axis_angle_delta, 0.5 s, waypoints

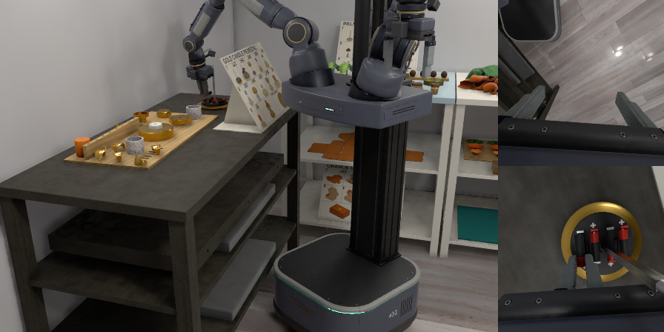R 175 -682 61, -22 -6 -97, -25 97 0, 13. L 311 439 328, 0 0 -100, 9 100 0, 110. Base. Camera 1411 1241 581, -57 -74 -35, -79 61 -3

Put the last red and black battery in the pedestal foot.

right position: -0.1 0.2 -0.4; rotation: 0.00 0.01 1.00 1.3; gripper: 0.8
left position: 0.0 0.0 0.0; rotation: -1.00 -0.07 0.04 0.1
base: 0.0 0.0 0.0
